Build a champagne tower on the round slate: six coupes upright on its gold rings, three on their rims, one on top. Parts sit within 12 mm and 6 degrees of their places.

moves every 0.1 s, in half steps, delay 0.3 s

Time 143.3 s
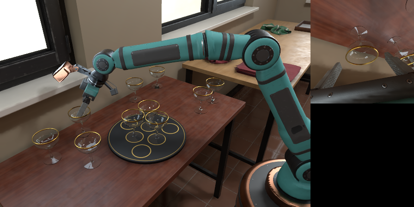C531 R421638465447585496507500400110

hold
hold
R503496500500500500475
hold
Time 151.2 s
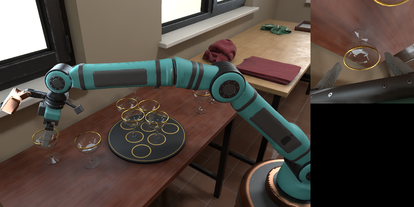C531 R400640424461591488529500404110

hold
hold
R503496500500500500475
hold
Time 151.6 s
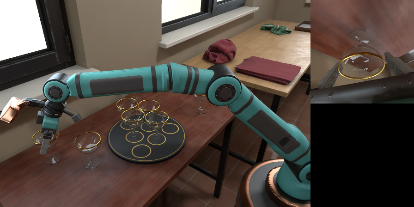C531 R397647423461591488529500404110

hold
hold
hold
R502496499500500500493
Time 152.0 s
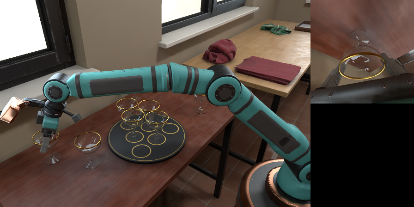C531 R397647424461591488529500404091

R502496499500500500504
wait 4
R503472500
R504448502
R513418503
R525406505
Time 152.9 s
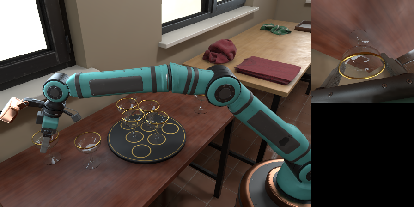C531 R397647423461591488529500404091

R542394507500494500500
R556392508500486500500
R573396507500476500500
R588404506500470500500
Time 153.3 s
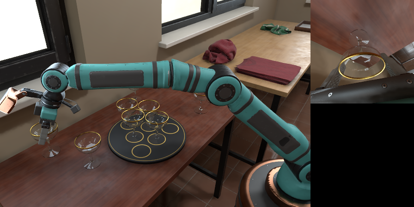C531 R399636424461591488529500404091

R601418503500466500500
R609432501500464500500
R620452497500462500500
R624468494500460500500
